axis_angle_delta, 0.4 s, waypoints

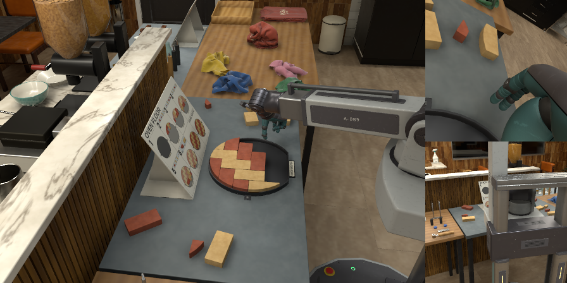R 531 -267 873, 0 1 -100, -36 -93 -1, 56, tips 15 12 122, 24 83 123, 6 83 123, -9 31 78, -18 32 70. Base. Camera 277 969 1745, 31 -75 -59, -93 -37 -2

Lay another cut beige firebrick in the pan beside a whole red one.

position: -0.6 -8.6 0.0; rotation: -0.01 -0.01 1.00 35.5; gripper: 5.5; thumb: 0.0 0.0 0.0; index: 0.0 0.0 0.0; middle: 0.0 0.0 0.0; ring: 0.0 0.0 -0.1; little: 0.1 0.0 0.0
base: 0.0 0.0 0.0
